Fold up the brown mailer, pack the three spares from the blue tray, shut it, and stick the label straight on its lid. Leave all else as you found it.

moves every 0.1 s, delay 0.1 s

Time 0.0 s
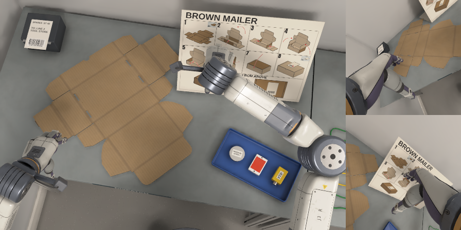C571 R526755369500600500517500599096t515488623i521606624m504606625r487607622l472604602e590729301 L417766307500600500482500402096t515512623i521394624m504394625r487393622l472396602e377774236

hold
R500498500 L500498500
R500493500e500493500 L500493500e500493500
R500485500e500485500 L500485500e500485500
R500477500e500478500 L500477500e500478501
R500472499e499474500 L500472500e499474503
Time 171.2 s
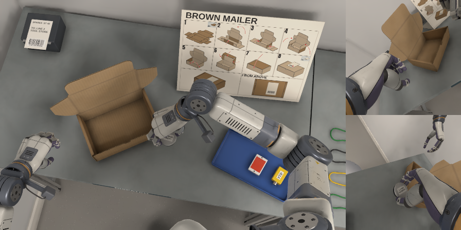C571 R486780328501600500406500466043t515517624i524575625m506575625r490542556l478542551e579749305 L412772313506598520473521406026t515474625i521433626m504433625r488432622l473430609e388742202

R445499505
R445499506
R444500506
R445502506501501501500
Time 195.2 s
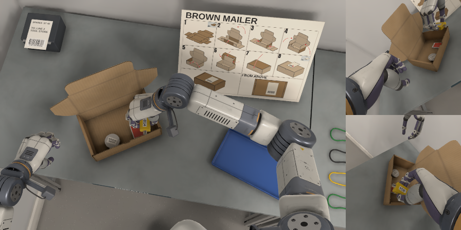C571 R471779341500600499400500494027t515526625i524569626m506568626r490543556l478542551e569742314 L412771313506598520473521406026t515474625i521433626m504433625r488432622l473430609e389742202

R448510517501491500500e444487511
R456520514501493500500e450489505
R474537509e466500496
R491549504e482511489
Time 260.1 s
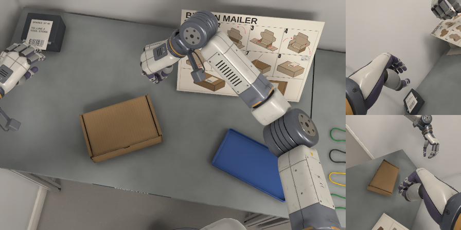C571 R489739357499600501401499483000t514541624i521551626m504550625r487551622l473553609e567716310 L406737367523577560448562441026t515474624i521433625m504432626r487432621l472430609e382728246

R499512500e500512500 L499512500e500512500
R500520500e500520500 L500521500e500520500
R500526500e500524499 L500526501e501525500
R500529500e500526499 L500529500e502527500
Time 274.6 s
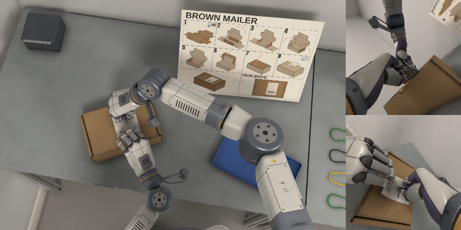C571 R460789346499600502401499483000t513543622i523550625m503550625r487551622l473553609e554736311 L465786332446543572504587452000t516460624i521449624m504449626r487451622l472451609e440800220

Ri500501500
hold
L499499500499500500500t500493497i500502499m500502499r501503498
L499498501497500499500t500499500i500500499m501500500r500500501
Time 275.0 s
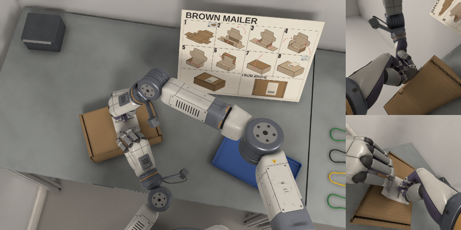C571 R461789346499600502401499483000t513542622i522550625m503550625r487551622l473553609e554736311 L465786332446543572504587451000t516461624i521449624m504449626r488452622l472451609e440800220

L499497501496500498500t500502500i500498500m500498500r500497500l500498500e502501502
L500496501496500498500t499504500i500496500m500495500r500496500l500496500
Rm501500500 L500497501497500499500t499507500i500491501m500489500r500489500l499486501
Rt501500500 Lt498507499i500493501m500491500r500492500l500489500
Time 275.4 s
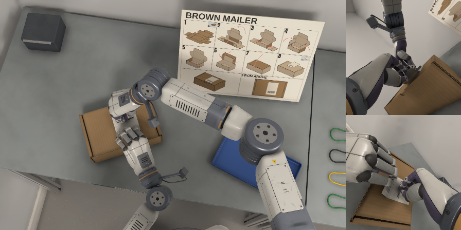C571 R460789346499600502401499483000t513542622i522550625m504550625r487551622l473553609e554736311 L465785332447548570506584447011t517468625i521442625m504441626r487444622l472442610e441800221

L500500500499500500500t497505499i500495501r500492500
Lt497503499l501496499
Lt497501499i500499500r500497500
Rt500501500 Lt497500499l500498500
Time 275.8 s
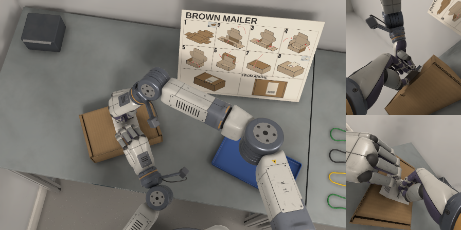C571 R461789346499600502401499483000t514542622i522550625m504550625r487551622l473553609e554736311 L465785332447548570506584446019t516472624i521439625m504438626r488438622l473436609e441800221

Lt497499499i500499500
Lt496498500
Ri500500501 Lt497497500
Lt497497500
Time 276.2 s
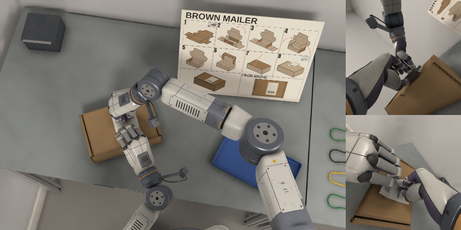C571 R461789346499600502401499483000t514542622i522550625m504550625r487551622l473553609e554736311 L465785332447548570506584446018t515471624i521438625m504438626r488438622l472436609e441800221

Rm500499500 L500500497
L501500494t497498500
L502500491
L503500490
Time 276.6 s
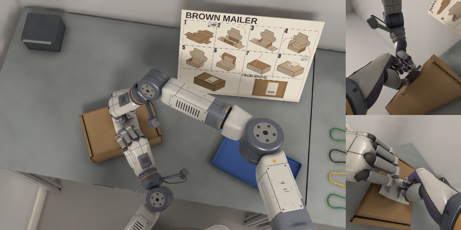C571 R461789346499600502402499483000t514542623i522549625m504549625r487551622l473553609e554736311 L465785331447548570506584446018t516471625i521438625m504438626r488438622l472436609e441800219

L504499490t496497499
R502507502500500499500 L504498490
L504500490t501499500
L503501491t503500500
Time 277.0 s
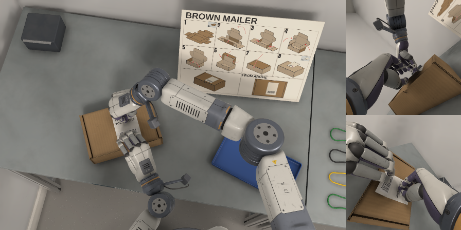C571 R461789345499600502402499483000t514542623i522549625m504549625r487551622l473553609e554736311 L467785326447548570506584446015t512468624i521438625m504438626r488438622l472436609e441799216

L504499489
L505498487
L503498490
hold
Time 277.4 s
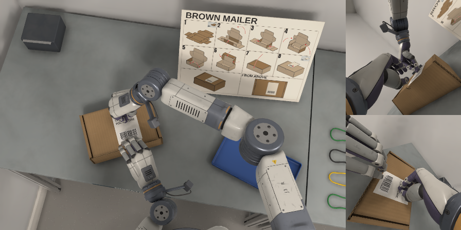C571 R461789345499600502402499483000t514542623i522550625m504549625r487551622l473553609e554736311 L468784321447548570506584446015t515468624i521438625m504438626r488438622l472436609e441798212

hold
L500501502
hold
hold
hold
L500501502
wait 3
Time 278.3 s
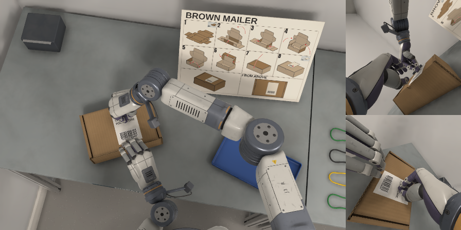C571 R461789345499600502402499483000t514542623i522549625m504549625r487551622l473553609e554736311 L468784321447548570506584446015t515468624i521438625m504438626r488438622l472436609e441798213

R500501501500501499500 L480497495
R498497498500502499500 L460494490
R499494490e508492503 L446493491
R501494482i499499500 L445495497
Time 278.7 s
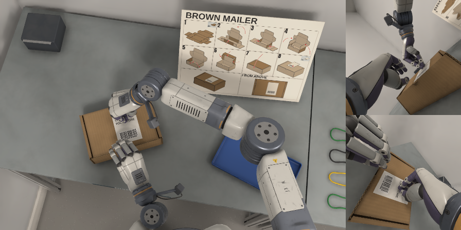C571 R460787343500600502401500484000t514542623i523551626m504550625r487551622l473553609e555734311 L453782319447548570506584446015t515468624i521438625m504438626r488438622l472436609e430793208

R505499483 L446496502500499500500e454477494
R506505487 L447497504e455475495
R505508494 L446498504e457472494
R503509497i500498500 L449498503
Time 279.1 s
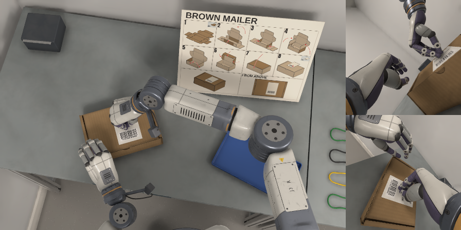C571 R462789339499600502401500484000t514542623i522551626m504549625r487551622l473553609e560734312 L431781320447549569506584446015t515468624i521438625m504438626r488438622l472436609e412783205

R501506500 L466498502
R501504500t500502500
R500499499
R500494497
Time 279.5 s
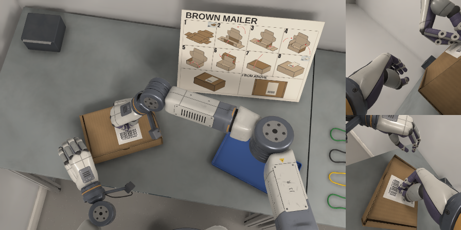C571 R462789338500600502401500484000t513542623i522549625m504550625r487551622l473553609e561735312 L426780321447549569506584446015t515468624i521438625m504438626r488438622l472436609e406778204

R501493489
R504494482
R505500482
R506505488
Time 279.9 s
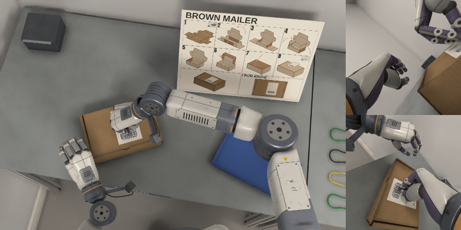C571 R464787332500600502401500484000t513542623i522550625m504550625r487551622l473553609e564734312 L426780321446548569506584446015t515468624i521438625m504438626r488438622l472436609e406778204

R504509494e505501500
R503509498
R501506501
hold
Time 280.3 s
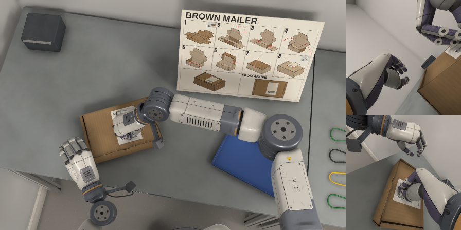C571 R464789331499600502401500484000t513542623i522549625m504549625r487551622l473553609e566734312 L425780321446548569506584446015t515468624i521438625m504438626r488438622l472436609e406778204

Rt501507497i499496498m500498499
Rt503521491i498489495m500495497
Rt505532482i498483491m501492495
Rt506532483m501492496
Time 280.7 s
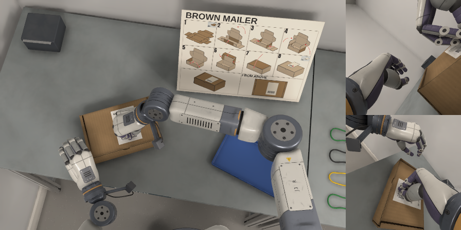C571 R465789331499600502401500484000t512546622i520548625m504550624r487551622l473553609e566734312 L426780321446548569506584446015t515468624i521438625m504438626r488438622l472436609e406778204

Ri498484491
hold
R500501501t507527485 L498500501t500506500i500494500m500494499r500493500l500494500
R501488501t505512494i499496497m500502499r499509502l498509502 L489497504t500518500i500482500m500487499r500484500l501484500
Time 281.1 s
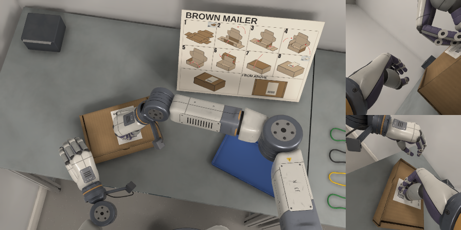C571 R465789331499600502401500484000t513547621i521548625m504550625r487551622l473553609e566734312 L425780321446548569506584446018t515469624i521437625m504437625r488436622l472434609e406778204

R504474502t502480504i501521503m500520502r499523502l498519503 L479494507t500526500i500475500m500474500r500478500l498476500
R514465504t502464504i502535501m500536500r500533500l500532500 L474491508i500480500l500481499
R526466506t502459503i501534500r501524499l501524498 L473490507r500488499
R539470509t501473500i499521498e535484501 L473490508
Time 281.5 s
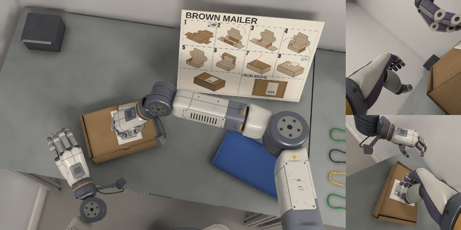C571 R472776333500600502401500484057t515512625i522584626m504585626r487584623l471585610e571729313 L415777324447549569506584446069t515495624i521411625m504411625r487412622l472410609e400773205

R546475511t500487499i498509499m500507499r500508499l501508497e542485498 L474491508
R550478512r500505499l501505498 L473491508r500499500l500499500
R549478512l501502500 L475491507
R549479511 L484494505
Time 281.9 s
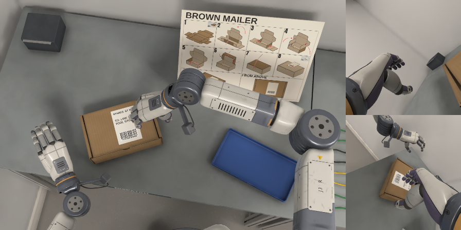C571 R491767338499600502401500484070t515504625i521589626m504590625r487589622l472590609e588724312 L405773327447549569506584446070t515496624i521411625m504411625r487410621l472408608e394767206

R546480511
R530487507l500502500e521494494
R512495503e507495498
Re500498500 L499500500
